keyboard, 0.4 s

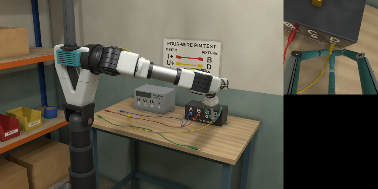R 441 661 1695, 25 88 40, 73 10 -67, 5, tips 0 -12 198, 5 6 198, -3 6 196. Base. Camera 716, 0 28 96, 100 0 0

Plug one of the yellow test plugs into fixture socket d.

> d2 w4 z35
